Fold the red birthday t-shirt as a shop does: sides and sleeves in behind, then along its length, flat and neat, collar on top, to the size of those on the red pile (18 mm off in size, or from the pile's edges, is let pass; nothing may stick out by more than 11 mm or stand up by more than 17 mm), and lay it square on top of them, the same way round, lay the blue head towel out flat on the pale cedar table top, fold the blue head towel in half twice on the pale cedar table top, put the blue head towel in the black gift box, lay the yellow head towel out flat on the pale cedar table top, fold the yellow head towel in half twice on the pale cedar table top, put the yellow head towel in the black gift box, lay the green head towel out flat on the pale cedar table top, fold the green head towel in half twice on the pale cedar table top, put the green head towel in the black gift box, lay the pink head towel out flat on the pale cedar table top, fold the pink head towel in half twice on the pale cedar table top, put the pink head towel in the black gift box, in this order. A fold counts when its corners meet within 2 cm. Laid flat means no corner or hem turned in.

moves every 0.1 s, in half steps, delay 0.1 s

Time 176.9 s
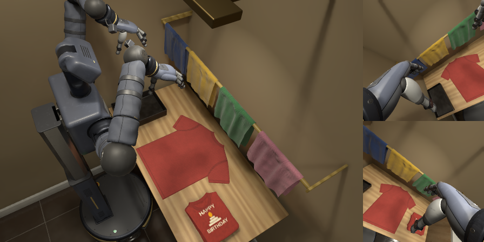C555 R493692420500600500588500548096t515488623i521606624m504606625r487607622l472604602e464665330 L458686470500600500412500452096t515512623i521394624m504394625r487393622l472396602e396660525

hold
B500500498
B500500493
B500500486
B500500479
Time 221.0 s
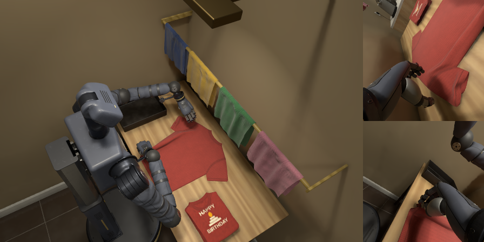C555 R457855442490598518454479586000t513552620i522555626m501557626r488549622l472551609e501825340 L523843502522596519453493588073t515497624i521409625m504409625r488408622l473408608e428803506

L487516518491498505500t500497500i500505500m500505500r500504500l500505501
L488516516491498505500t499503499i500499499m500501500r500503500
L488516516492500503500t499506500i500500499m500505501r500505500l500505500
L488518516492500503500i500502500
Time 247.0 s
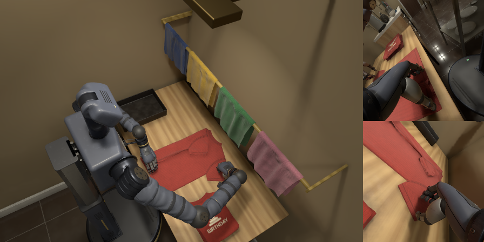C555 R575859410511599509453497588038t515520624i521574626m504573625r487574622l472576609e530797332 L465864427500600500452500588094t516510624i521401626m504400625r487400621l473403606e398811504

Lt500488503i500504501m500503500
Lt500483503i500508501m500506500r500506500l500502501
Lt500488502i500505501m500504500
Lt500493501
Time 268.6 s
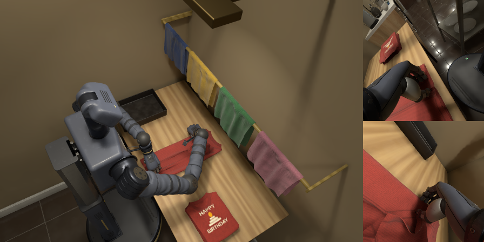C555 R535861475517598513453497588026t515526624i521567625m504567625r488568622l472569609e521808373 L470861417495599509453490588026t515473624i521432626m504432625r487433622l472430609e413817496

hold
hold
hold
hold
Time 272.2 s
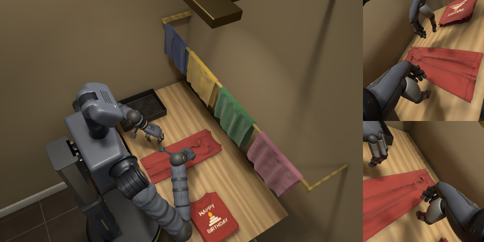C555 R517835419500600500552500586034t515523624i521571625m504571625r487572622l473573609e512812321 L476840453500600500401500513033t515477624i521429626m504429625r487428622l472426609e390809505

hold
hold
hold
R505500503500496500500
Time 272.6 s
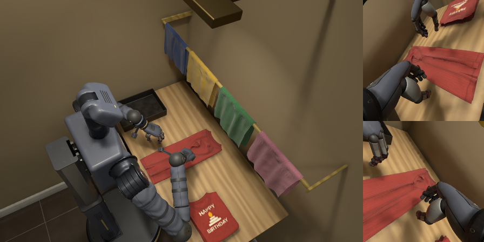C555 R517835418500600500553500585034t515523624i521572625m504571625r487572622l473573609e512812321 L476840453499600499401499512033t515477624i521429626m504429625r487428622l472426609e390809505

R513502506500492500500t501501500i500499500m500499500r500499500
R521504512500490500500m501500500
R528508515500486500500l500499500
R534510518500480500500t500505499i500497499m500498499r500499500
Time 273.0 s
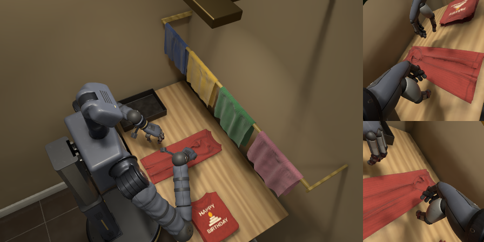C555 R521836421500600500546500589032t515523624i521571625m504571625r487571622l473573609e514810321 L476840453499600499401499512033t515477624i521429626m504429625r487428622l472426609e390809505

R539510520500478500500t500501500i500498500m500498500r500499500l500498500
R538512522500478500500t500504500i500498500r500499500
R538514522500478500500t500500501r500498500l500498500
R538516522500476500500t500504500i500498500m500499500
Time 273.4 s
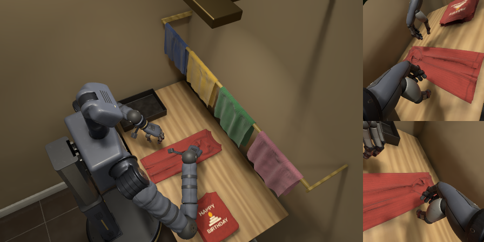C555 R529839425500600499531501595027t515527624i521568625m504569625r487570622l473571609e518808324 L476840453499600499401499512033t515477624i521429626m504429625r487428622l472426609e390809505

R538516522502476501500t500499500i500501500
R536518521502478501500t500499500i500499500r500499500l500499500
R535518521500478500500t499500500i499500500r500499500l500498500
R535518521501476498500t500505499i500497500m500499500r500499500
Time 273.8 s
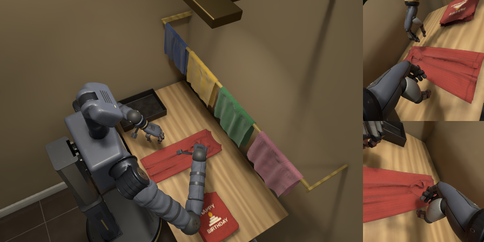C555 R537842430500600499514501599026t515526624i521568625m504568625r488568622l473570609e522806329 L476840453499600499401499512033t515477624i521429626m504429625r487428622l472426609e390809505

R534520522501476498500t500501500i500498500m500498500r500498500
R533520520500478500500t500504499l500499500
R532520521500478500500t500500501i500499500m500497500r500498500l500498500
R532522521500476500500t500503500i500498500m500499500
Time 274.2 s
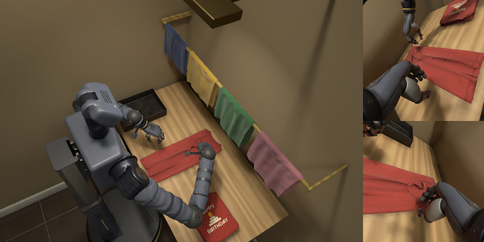C555 R544847434500600499496501600021t515530624i521566625m504566625r488566622l473568609e525805335 L476840453499600499401499512033t515477624i521429626m504429625r487428622l472426609e390809505

R534524522500474500500t500500501i500498500m500498500r500498500l500498500
R536526523500472500500t500504499i500498500
R532530526500472500500t500501500i500498500m500497500r500498500l500498500
R528530526501472498500t500504499m500499500r500498500l500498500
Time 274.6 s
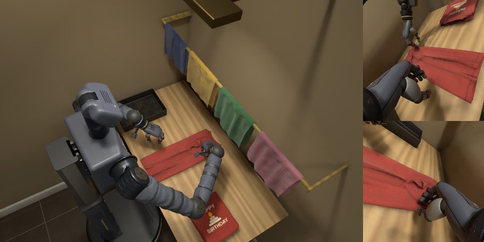C555 R551852439500600499479501598017t515532624i521563625m504564625r488564622l472566609e527804343 L476840453499600499401499512033t515477624i521429626m504429625r487428622l472426609e390809505

R519530525501472498500t500500501i500498500m500498500l500498500
R509532524500476500500t500503499i500498499
R500534524500480500500t500498500i500501500m499500500
R492526527501486498500t500499500i500500501m500499500
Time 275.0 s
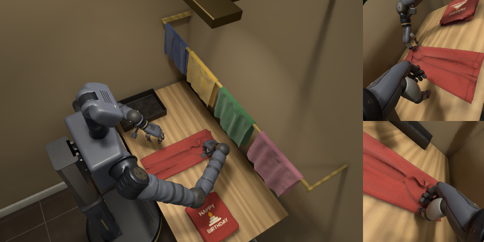C555 R554859444500600499460501592012t515534624i521561625m504562625r488562622l472564609e528804355 L476840453499600499401499512033t515477624i521429626m504429625r487428622l472426609e390809505

R485514533501490498500i500500501
R480506537500494500500t500502500i500499500r500495500l500495500
R477502540500496500500t501509498i500496498m500497499r500494500l500494500
R474500541
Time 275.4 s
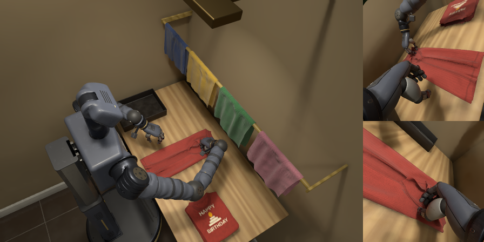C555 R551862451500600499454500589013t515533624i521561625m504561625r488560622l472562609e527804363 L476840453499600499401499512033t515477624i521429626m504429625r487428622l472426609e390809505

R473500543500498500500t500505499i500498500
R475500544t500499500i500501500r500499500
R474498545i500501501r500499500l500499500
R473500545t500498501m500500501
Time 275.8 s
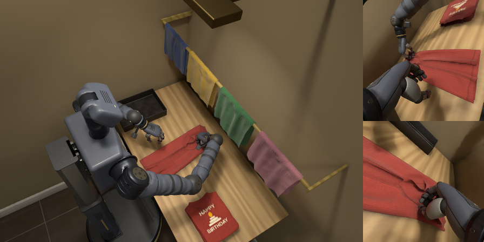C555 R545862462500600499453500588006t516538623i521559625m504559624r488556622l472558609e524804373 L476840453499600499401499512033t515477624i521429626m504429625r487428622l472426609e390809505

R472500542t500498501r500499500
R474500537i500501500
R479498532i500501500r500499500l500499500
R480488524t500499500m500501500r500501500l500501500
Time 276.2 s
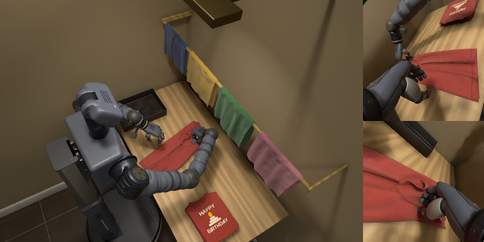C555 R539862469500600499453500588009t515536624i521560625m504559625r488555622l472557609e522804378 L476840453499600499401499512033t515477624i521429626m504429625r487428622l472426609e390809505

R480474515501504498500t500497500i500502500m500503500r500505500l500505500e506494496
R480464506500508500500t500496500i500503500m500504500r500508500l500508500
R482460496500510500500t500496500i500503500m500504500r500507500l500507500
R484464486500514500500
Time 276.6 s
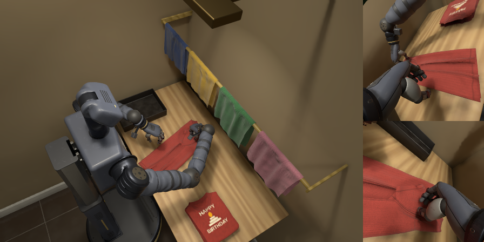C555 R535855472500600499457501590016t515532624i521563625m504563625r488562622l472564609e523803377 L476840453499600499401499512033t515477624i521429626m504429625r487428622l472426609e390809505

R487468481500516500500t500498500i500502500m500502500r500503500l500503500
R490472473500518500500i500501500
R494472466502520501500t500498500i500501500m500501500
R494476460502520501500
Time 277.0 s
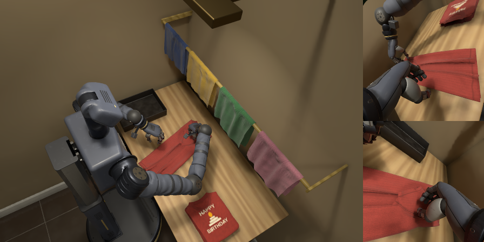C555 R533848466500600500470500595019t515530624i521564625m504564625r488565622l472567609e525804367 L476840453499600499401499512033t515477624i521429626m504429625r487428622l472426609e390809505

R494476455499518502500t500498500i500501500m500501500r500501500l500501500
R495478454497518501500
R496478452500520500500t500498500i500502500m500502500r500502500l500502500
R495482449500520500500m500501500r500501500
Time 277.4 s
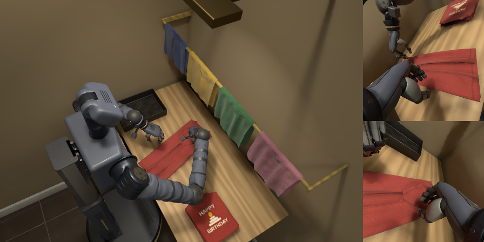C555 R532843456500600500484500599022t515528624i521565625m504566625r488566622l472568609e526806355 L476840453499600499401499512033t515477624i521429626m504429625r487428622l472426609e390809505

R495484449500518500500m500501500r500501500
R494486451499518502500m500501500
R493488453499518502500t500499500i500501500r500501500l500501500
R491492454498520499500m500501500r500501500
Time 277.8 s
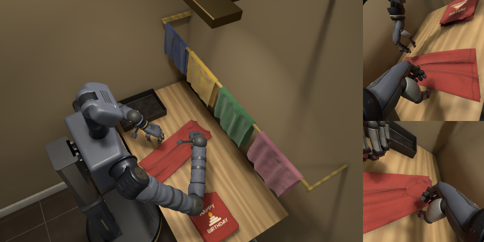C555 R531841447500600500496500600024t515527624i521567625m504567625r487567622l472569609e526806347 L476840453499600499401499512033t515477624i521429626m504429625r487428622l472426609e390809505

R487494457498522499500t500498500i500502500m500502500r500502500l501502500
R486496458500524500500
R484496459500524500500t500498500i500502500m500502500r500502500l500502500
R483498457500526500500
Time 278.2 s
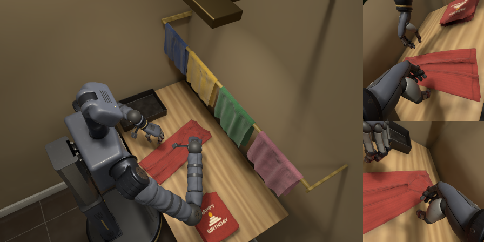C555 R528839437500600500515500599029t515525624i521569625m504569625r487569622l473571609e522807335 L476840453499600499401499512033t515477624i521429626m504429625r487428622l472426609e390809505

R482498458500526500500t500498500i500502500m500502500r500502500l500502500
R482498458499526502500
R482498458499524502500t500498500l500502500
R482498463500522500500i500501500r500501500
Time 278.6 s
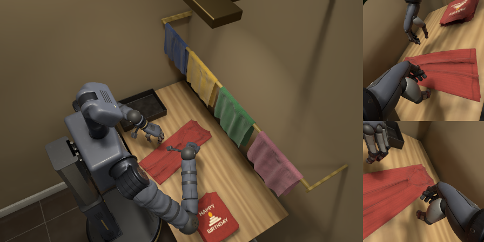C555 R524839429500600500532500595032t515524624i521570625m504571625r487571622l473573609e519808328 L476840453499600499401499512033t515477624i521429626m504429625r487428622l472426609e390809505

R484500468498520499500m500501500
R486500478498514499500e494500484
R492500485498510499500
R495500491
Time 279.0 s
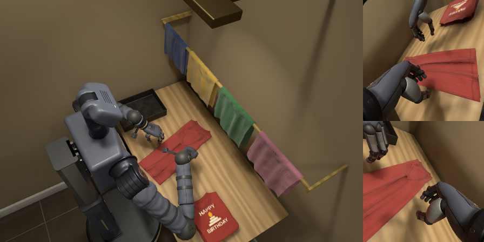C555 R521839422500600500545500590034t515523624i521571625m504572625r487572622l472574609e516809322 L476840453499600499401499512033t515477624i521429626m504429625r487428622l472426609e390810505

hold
hold
hold
R504500506 L505500509501498498500
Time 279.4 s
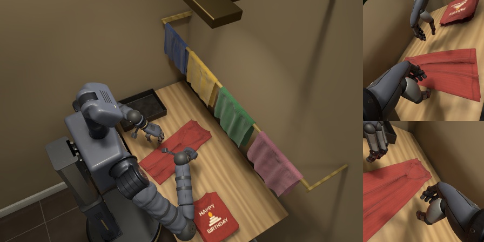C555 R521839422500600499545500589034t515523624i521571625m504572625r487572622l472574609e516809322 L476840453499600499401499512033t515477624i521429626m504429625r487428622l472426609e390809505

R509500513 L512500517501496498500
R514500522500498500500 L522500528500494500500
R520502529 L531500539500490500500
R525502536502496501500 L538502546500488500500
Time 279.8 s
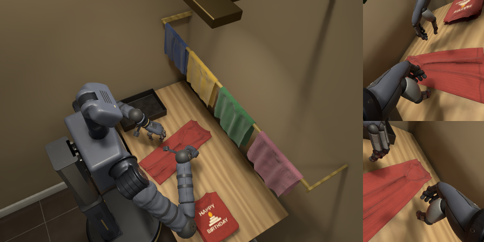C555 R523839425500600499544500590034t515523624i521571625m504572625r487572622l472574609e517809324 L479840457500600500400500508033t515477624i521429626m504429625r487428622l472426609e391809505

R530504540 L543504551500486500500
R531506543500496500500 L545504554500486500500
R530506545 L546506552500486500500
R530508545500498500500 L547506551503486499500
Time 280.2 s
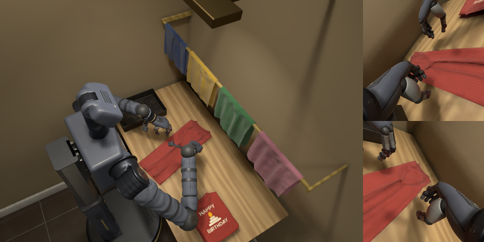C555 R530840435500600499542501591034t515523624i521571625m504572625r487572622l472574609e520810335 L490841470499600499400499497033t515477624i521429626m504429625r487428622l472426609e396808507

R530508545500496500500 L548506549503486499500
R530510545 L548508549501486498500
R532510546503498499500 L547508546500486500500
R529512547503498499500 L549508543500486500500
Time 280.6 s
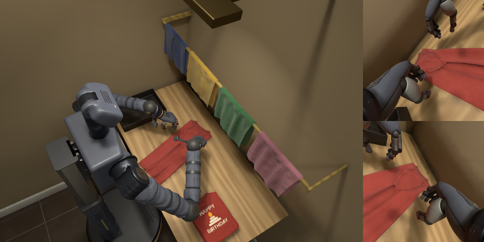C555 R536842444499600499540501592034t515523624i521571625m504572625r487572622l472574609e521810342 L499842479500600500401500488033t515477624i521429626m504429625r487428622l472426609e400809507

R531512547500496500500 L551510542501486498500
R531512547500496500500 L552510540501486498500
R531512547 L550512539500488500500
R529516547 L551514537500490500500
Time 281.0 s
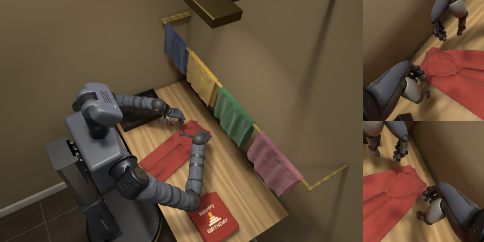C555 R542845454499600500538501593034t515523624i521571625m504572625r487572622l472574609e523810352 L509844488500600500402500478033t515477624i521429626m504429625r487428622l472426609e408810505

R528520548 L552518535503492499500e540496494
R529522551501498498500 L553522533503494499500
R529526551 L552526535501496498500
R529528551 L551530533501494498500
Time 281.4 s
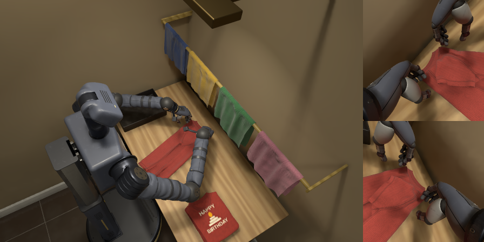C555 R548849465499600500537501593034t515523624i521571625m504572625r487572622l472574609e523808363 L521849496499600501404500473033t515477624i521429626m504429625r487428622l472426609e418809504

R529530551 L550532530500494500500
R525528545 L547528526500496500500
R522524537 L540524523501496498500
R516520527500498500500 L528518515
